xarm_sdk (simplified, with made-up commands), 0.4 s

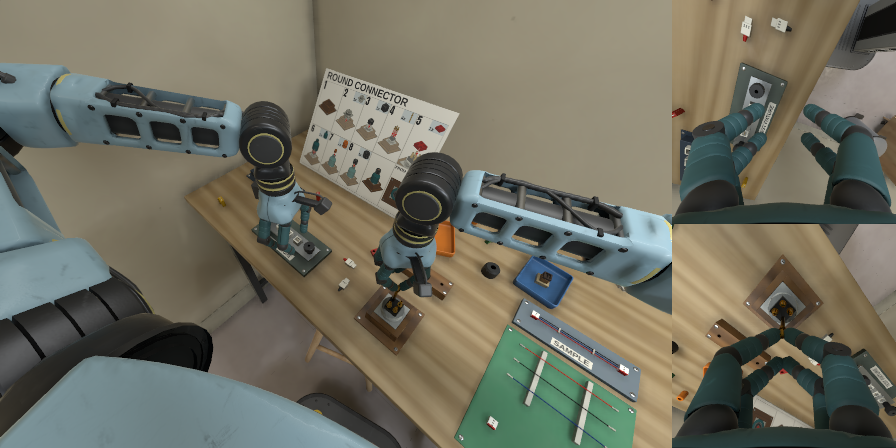R 380 42 924, 0 0 -100, -50 87 0, 1, tips 18 -10 130, 19 7 131, -19 4 131, -19 -7 130. L 356 262 947, 0 0 -100, -99 -11 0, 40, tips 18 28 131, 19 -28 131, -19 -28 131, -19 28 131. Base. Camera 122 37 1356, 57 29 -77, 45 -89 0
right.set_servo_cartesian([379.8, 41.9, 924.0, 180.0, 0.0, -149.9])
right.set_gripper_position(6)
right.move_thumb(18.3, -10.2, 130.4)
right.move_index(18.6, 6.8, 130.5)
right.move_middle(-18.6, 4.2, 130.6)
right.move_ring(-18.6, -7.1, 130.4)
left.set_servo_cartesian([356.4, 262.2, 947.5, 179.8, 0.1, -83.6])
left.set_gripper_position(301)
left.move_thumb(18.3, 27.8, 131.1)
left.move_index(18.6, -28.0, 131.3)
left.move_middle(-18.6, -28.0, 131.2)
left.move_ring(-18.6, 28.0, 131.0)
base.move(0.0, 0.0, 0.0)

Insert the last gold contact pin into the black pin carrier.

right.set_servo_cartesian([379.7, 41.9, 916.1, 180.0, 0.1, -150.0])
right.set_gripper_position(0)
right.move_thumb(18.3, -2.6, 127.5)
right.move_index(18.6, -4.9, 125.1)
right.move_middle(-18.6, -7.6, 124.4)
right.move_ring(-18.6, 4.4, 124.9)
left.set_servo_cartesian([356.6, 262.2, 947.4, 179.8, 0.1, -83.6])
left.set_gripper_position(298)
left.move_thumb(18.3, 27.6, 131.1)
base.move(0.0, -0.1, 0.0)
